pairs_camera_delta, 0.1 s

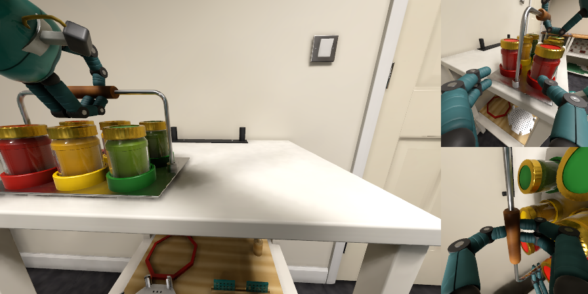R -220 -94 272, 1 23 97, -3 97 -23, 15, tips 0 -18 129, 12 14 130, -12 14 129. L -421 -4 284, 89 5 46, 44 22 -87, 78, tips 0 48 146, 12 -47 147, -12 -47 147. Base. Camera 928, 0 -97 -25

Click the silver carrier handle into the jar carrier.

R: position x=+0 y=+11 z=+0 rotation rx=-0.3 ry=-0.1 rz=-0.3 grip=-14 thumb thumb_x=+0 thumb_y=+23 thumb_z=-16 index index_x=+0 index_y=-20 index_z=-13 middle middle_x=+0 middle_y=-21 middle_z=-13 | L: position x=+0 y=+0 z=+0 grip=-1 thumb thumb_x=+0 thumb_y=+0 thumb_z=+0 index index_x=+0 index_y=+0 index_z=+0 middle middle_x=+0 middle_y=-1 middle_z=+0 | base forward=+0 left=+0 turn_left=+0.0
